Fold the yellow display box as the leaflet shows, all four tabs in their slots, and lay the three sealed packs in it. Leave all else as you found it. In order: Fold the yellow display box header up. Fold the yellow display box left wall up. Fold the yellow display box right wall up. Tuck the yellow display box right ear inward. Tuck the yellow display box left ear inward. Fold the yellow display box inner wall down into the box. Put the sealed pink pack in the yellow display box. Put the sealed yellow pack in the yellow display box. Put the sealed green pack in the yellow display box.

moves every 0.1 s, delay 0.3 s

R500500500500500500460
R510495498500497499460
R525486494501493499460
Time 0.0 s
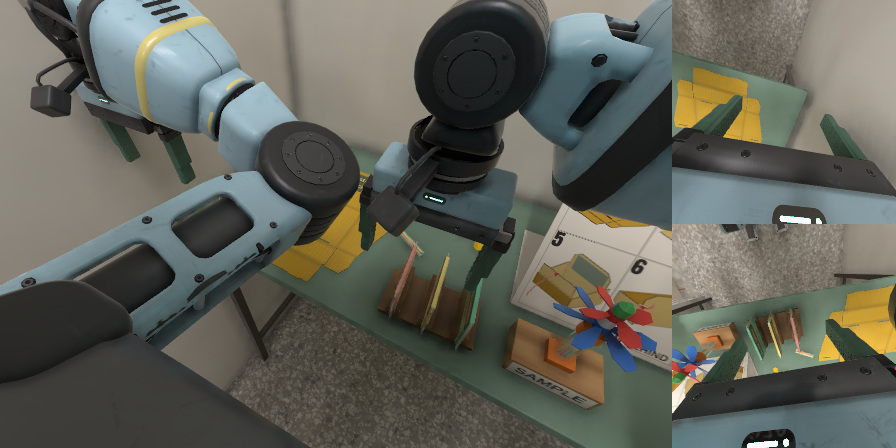C547 R524570302501600500411501545110e588527262 L432570347499600500411499546110e492548310 E527547

R540478490502490498460
R551475487503487497461e536481470
R557478486503485497500e539479463
R559483485502484496500e538490462
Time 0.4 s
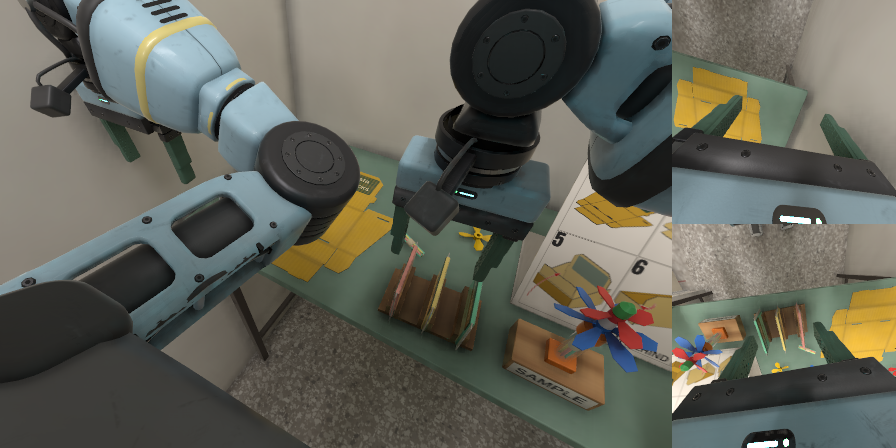C547 R531566300502600501408501538071e592526260 L432570347499600500411499546110e492548310 E527547

R560489485502484496500e536500462
R559493486502485496500
R552496488502487497500
R541498490502489497500
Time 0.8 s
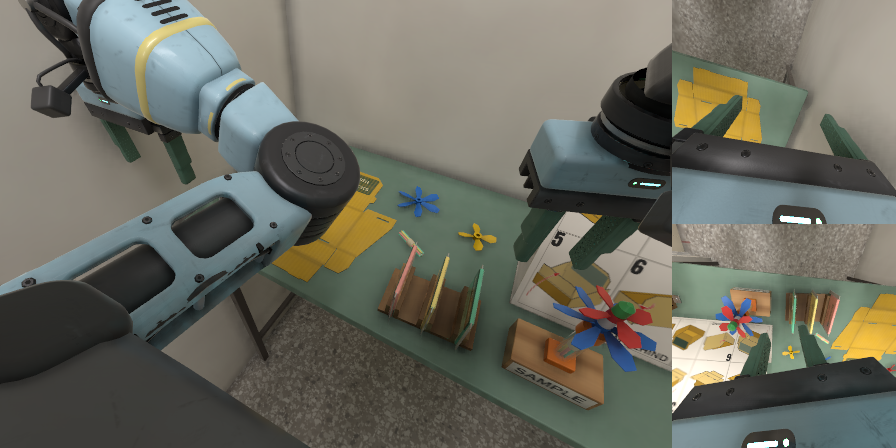C547 R555557294506600506401505517040e608520245 L432570347499600500411499546110e492548310 E527547

R527498493501493498500
R515499496500496499500
R507500499
R502500500500500499500
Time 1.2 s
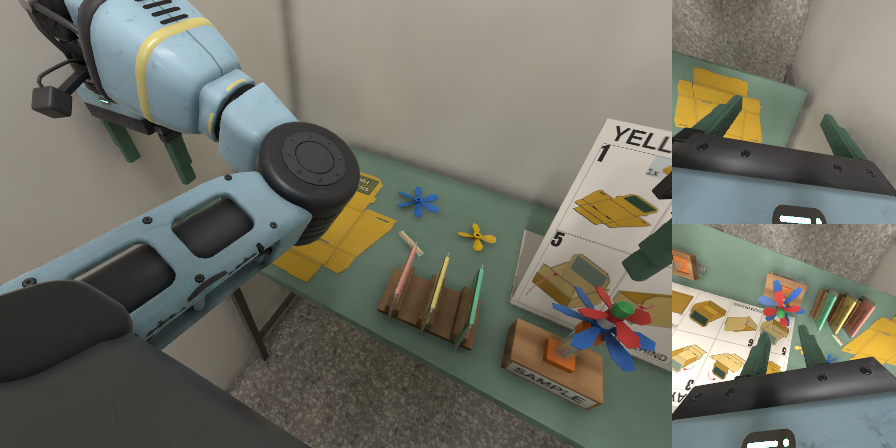C547 R576556290508599511400508498040e621523230 L432570347499600500411499546110e491548310 E527547

hold
hold
hold
L501500501
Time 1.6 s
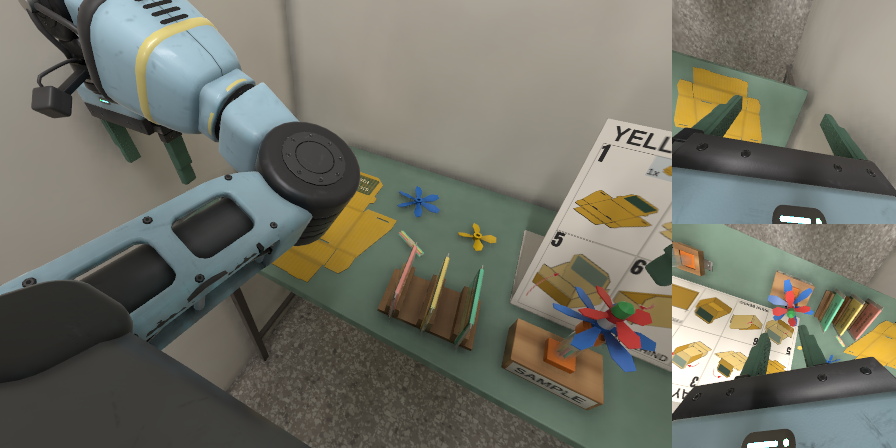C547 R578556289509599511400509496040e623524227 L432570347499600500411499546110e492548310 E527547

L502499505501501500500
L506497512503502500500
L510494520504502500500e499500501
L516492526505503500500e500501500
L521491532507504500500e500501500
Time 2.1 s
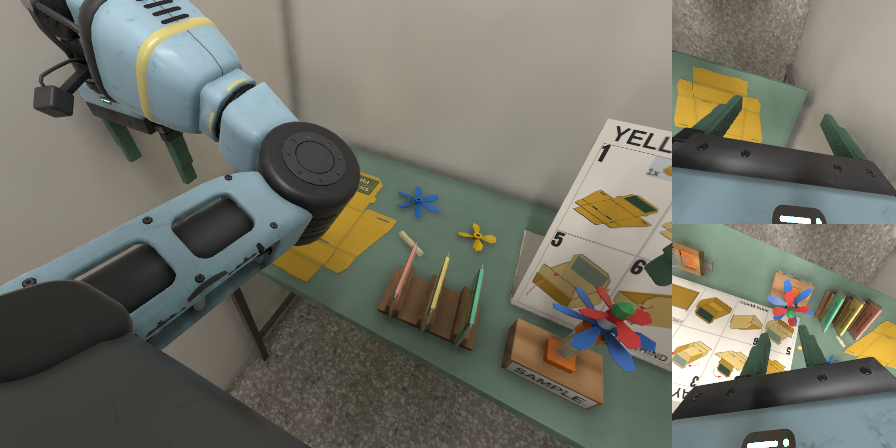C547 R578556289509599511400509496040e622524227 L432570348499600501411499546110e492548310 E527547

L528490537508505499500e502497499
L536489540509506498500e502497499
L544487541509508497500e501498499
L552488540508508496500e500499500
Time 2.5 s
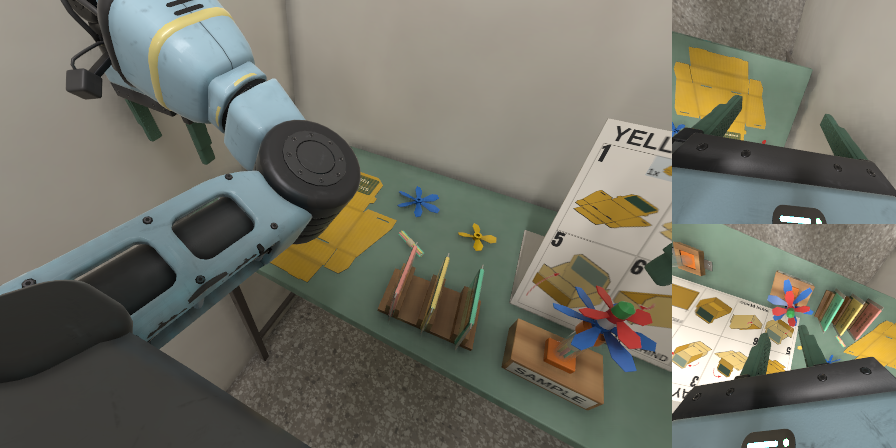C547 R578556289509599511400509496040e622524227 L440566361500600510414495551110e492548310 E527547

L559489536507508494500e501499499
L566491531505509493500e501498499
L571493524504510492500e501497500
L573497516501509491500e501498499
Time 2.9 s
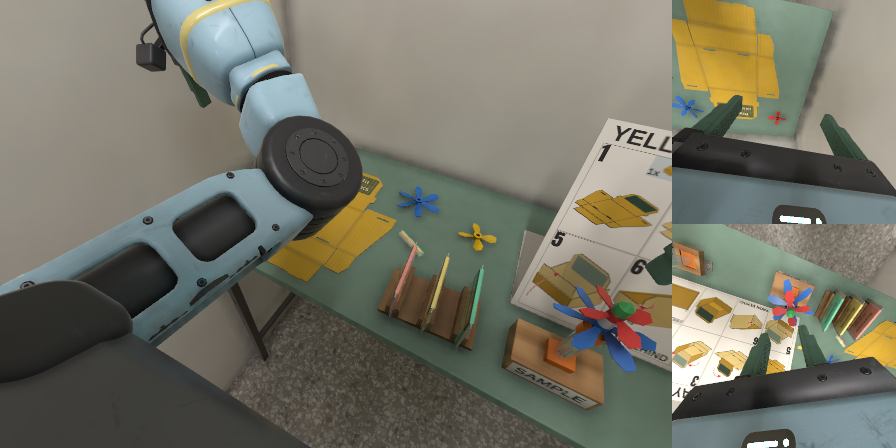C547 R578555289509599511401509496040e622524228 L457562376505598520419492558110e492547310 E527546

L574501507499509491500e502498499
L572504499496509491500e502497498
L569507492494508492500e501499499
L564508486492506492500e501499498
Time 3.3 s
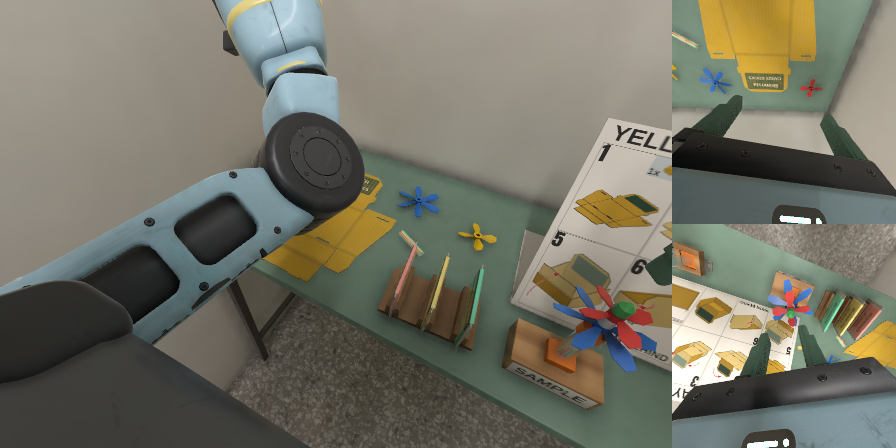C547 R578556289509599511401509496040e622524228 L487559387518596523427497568110e492546310 E527547

L557511481491506493500e501500499
L549511479491505495500e501499499
L541512478490504496500e501498499
L534511479491503496500e502499500
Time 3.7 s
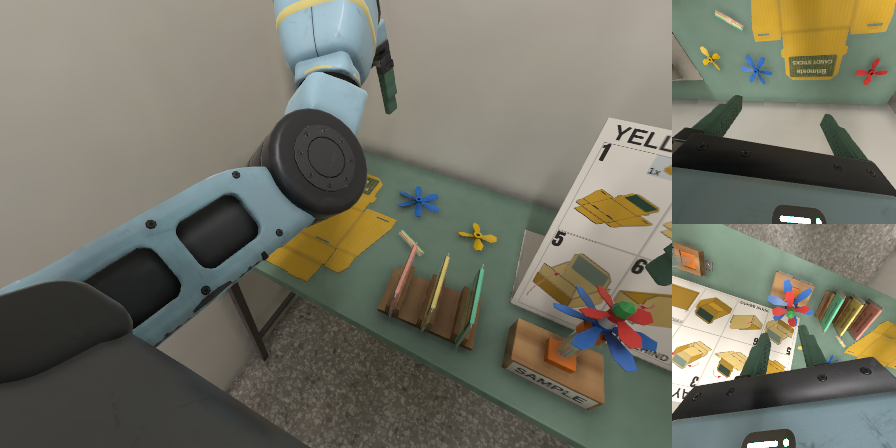C547 R578556289509599511400509496040e622524227 L517562384531594512435512575110e492544309 E527547

L527510481492502497500
L520507484493502499500
L513504489495501499500e499499501
L506503494e499504501
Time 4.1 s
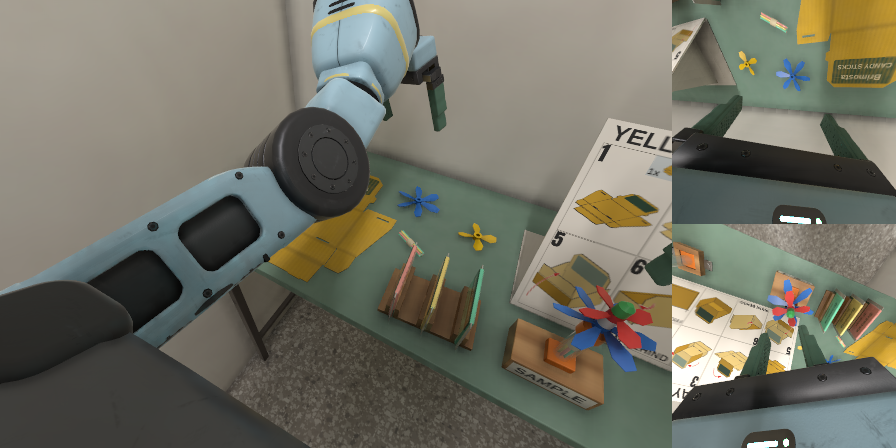C547 R578556289509599511400509496040e622524227 L535567375537593496441526577110e493544309 E527547

L502502498e500503501
hold
hold
hold
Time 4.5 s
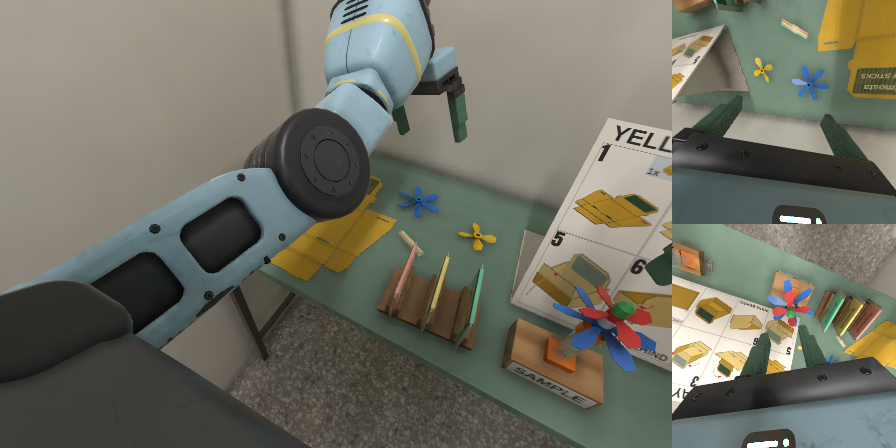C547 R578556289509599511400509496040e622524228 L542570370538592489443533575110e493544309 E527547

hold
L499499501
L498497504501498499500
L497494509502496498500
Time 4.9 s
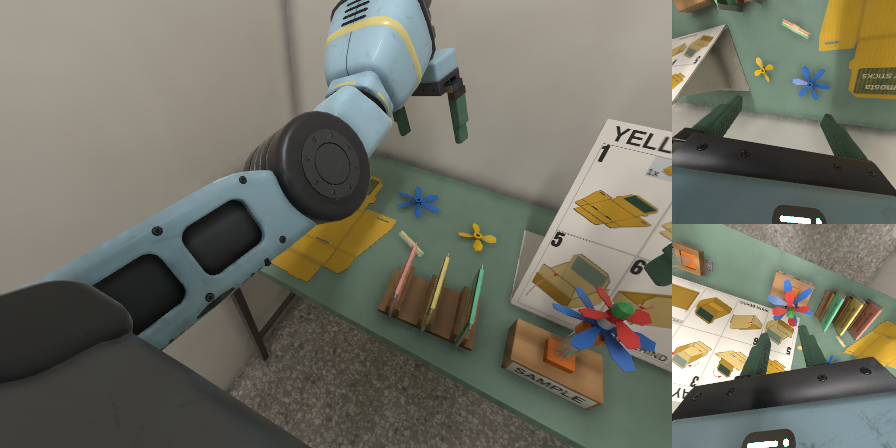C547 R578556289509599511400509496040e622524228 L542569370538592489443533575110e493544309 E527547

L496491512503494498500e496501503
L495487516505492497500e495502506
L494484519506490496500e494503506
L494479520507489495500e493504505
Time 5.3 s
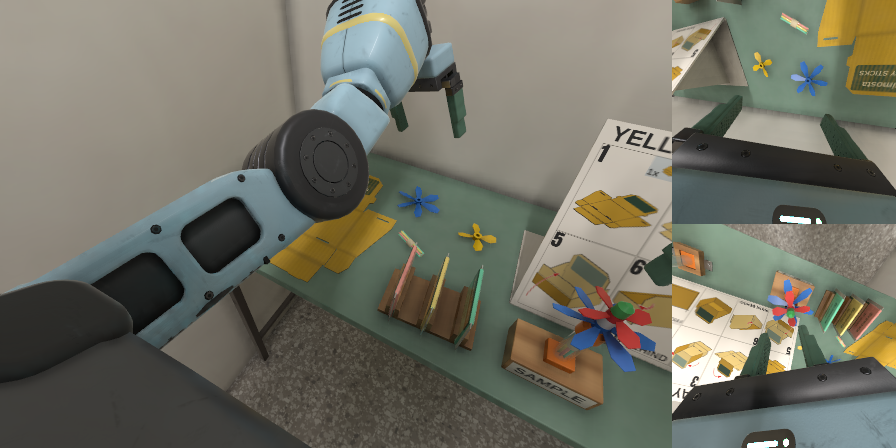C547 R578556289509599511400509496040e622524228 L541568373540591492440532574110e493544309 E527546

L493477521508488494500e494504506
L494473521508487493500e492504506
L495469519509488492500e491504507
L497466515510489492500e489506507
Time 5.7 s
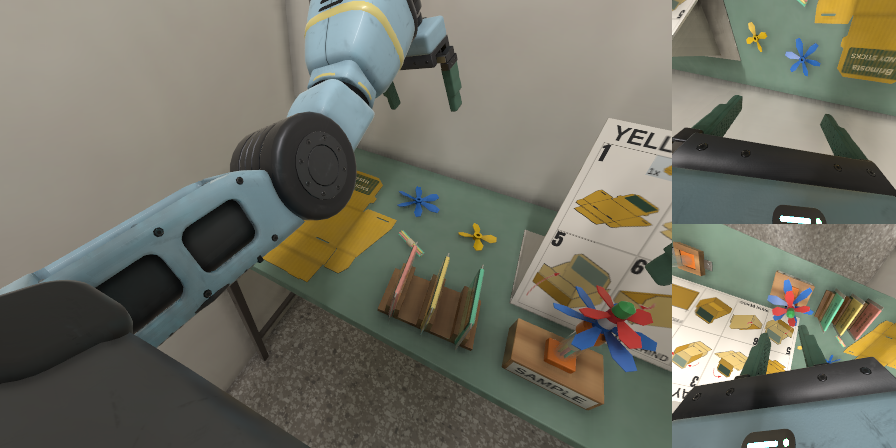C547 R578556289509599511400509496040e622524227 L538558382546588510430529565110e489545312 E527547

L500464512510490491500e487506508
L504465507510492490500e488507508
L508466500509494489500e488508507
L513468492508496490500e486508507
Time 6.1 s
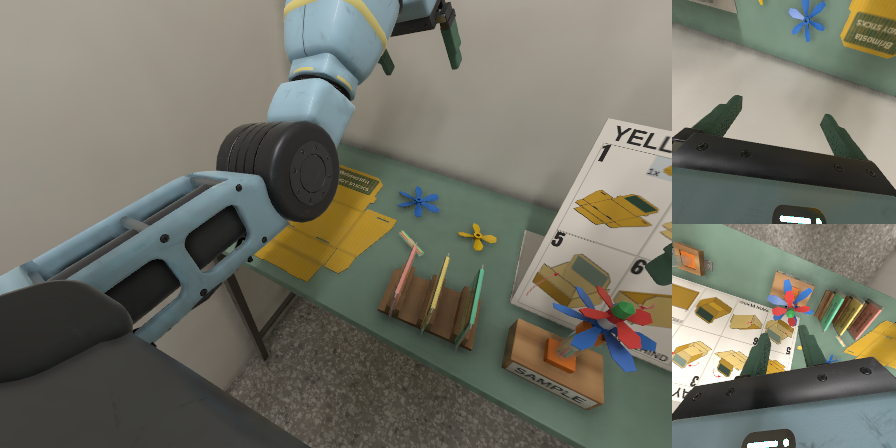C547 R578556289509599511400509496040e622524227 L536545388552580529424529557110e486547314 E527547

L517473486507498490500e486509507
L521481479506501491500e486510507
L525488472504504492500e485509507
L527498465501506494500e484509507
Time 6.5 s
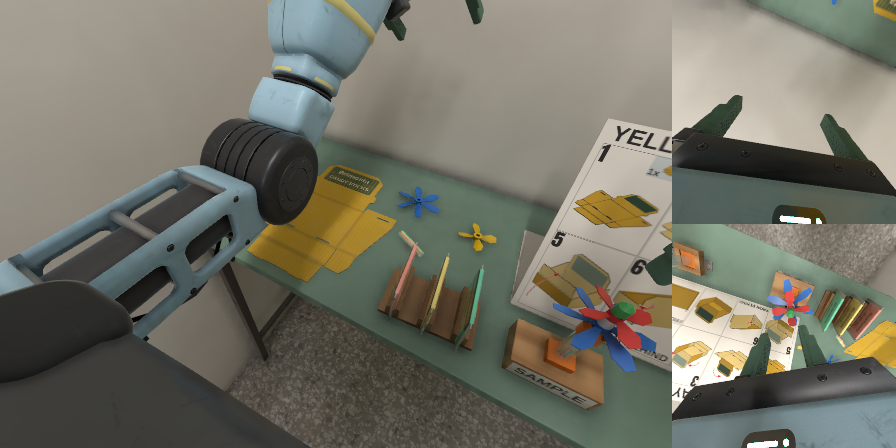C547 R578556289509599511400509496040e622523227 L540531387560567543423533555110e480549318 E527547

L527507460499507496500e485509506
L526515457497508497500e485510505
L524523454494509499500e485508505
L521531453492509501500e486509504
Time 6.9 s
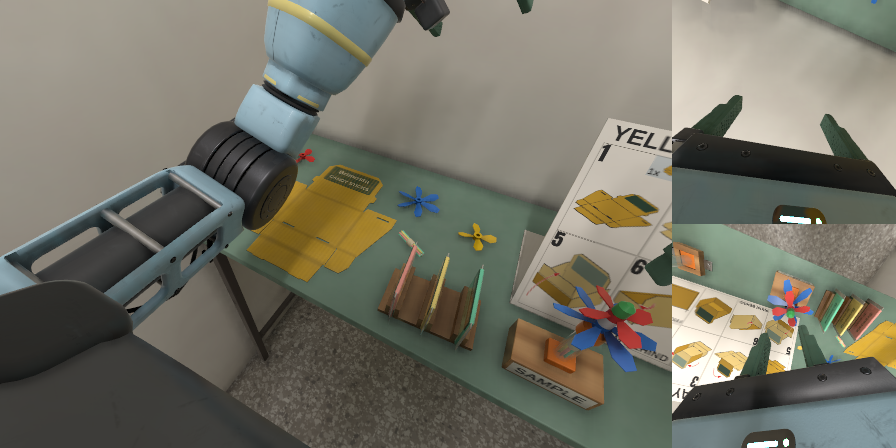C547 R578556289509599511400509496040e622524227 L551527374569558543430538561110e474553320 E527547

L517536453491509502500e485508504
L512540453490509503500e485508504
L507541456489508504500e487508503
L503540459488506505500e488507502
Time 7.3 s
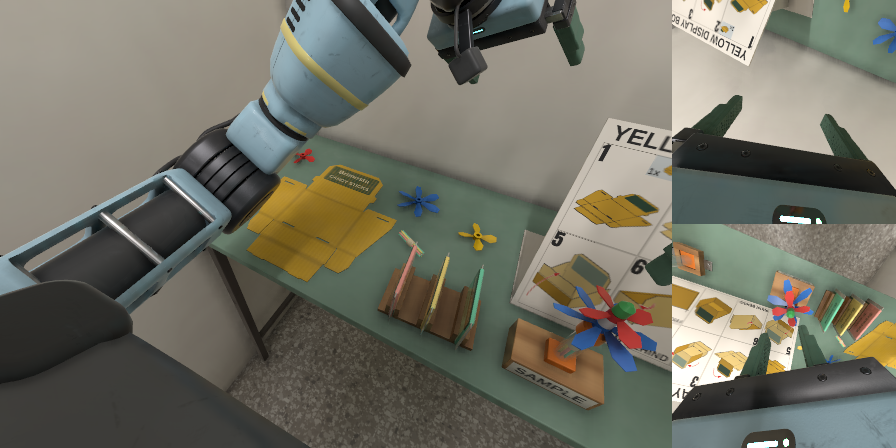C547 R578556289509599511400509496040e622524227 L562538354574561529438544565110e468557322 E527547

L500537462489505506500e489505502
L498533467490505506500e491504502
L496529472491504505500e493505501
L495523477492503504500e493503501
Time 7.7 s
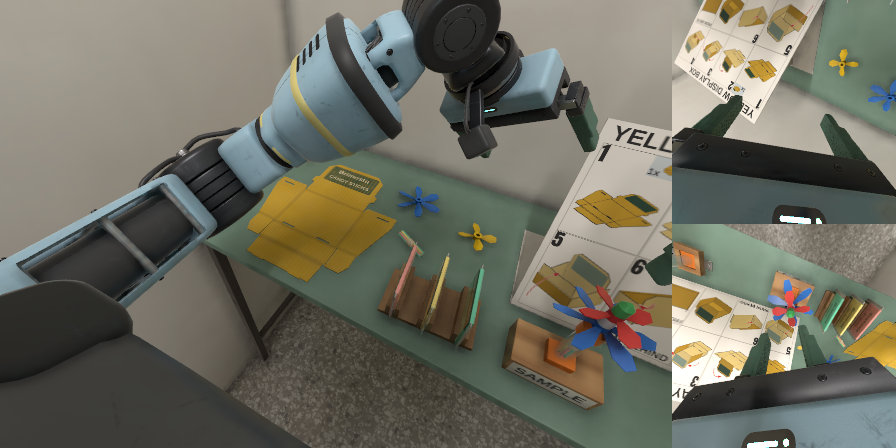C547 R578556289509599511400509496040e622524227 L565556335572569511442551563110e462561324 E527547

L496518483494502503500e495502501
L498511490496501502500e498502500
L499505495e499500500
Le500499500
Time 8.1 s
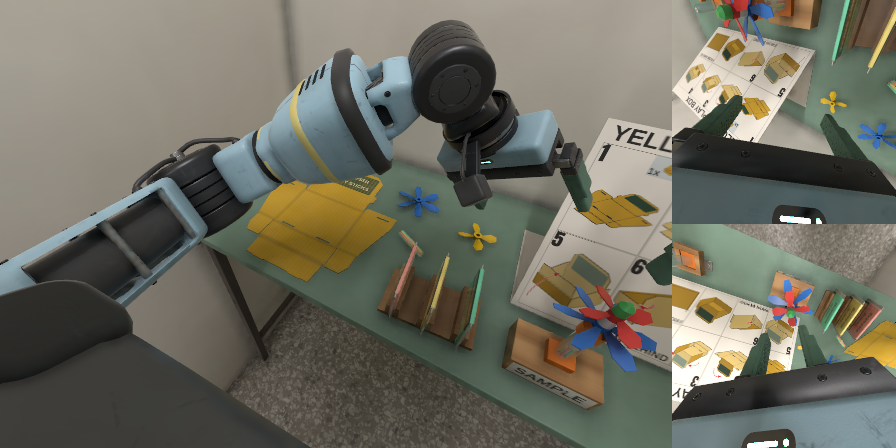C547 R578555289509599511400509496040e622524227 L563568324567574498441555559110e458563324 E527547

hold
hold
hold
R500495500e500501501 L500495500e503500498
R500487500e499502504 L500487500501500500500e505497495
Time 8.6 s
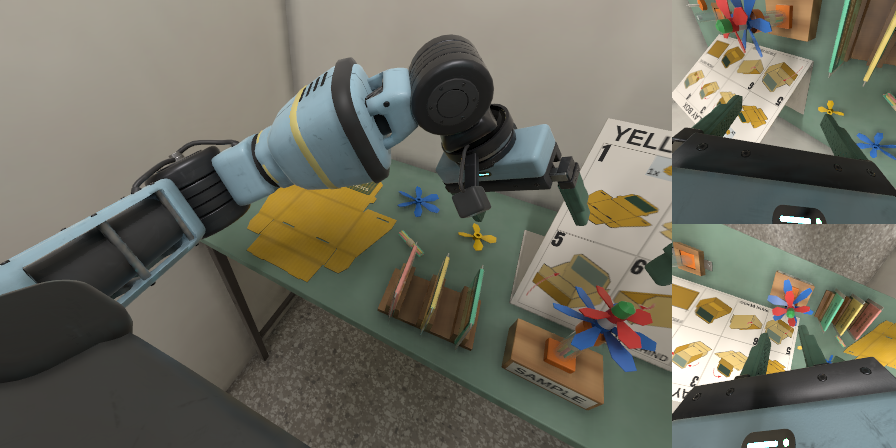C547 R578556289509599511400509496040e622524227 L563570322566575496441556558110e457563324 E527547

R500480500501500500500e498498505 L500479500e506490493
R500475500e497493504 L500474500e506485492
R500472499e495488504 L500471500e506482492
R500474499e495486503 L500473500e504480493
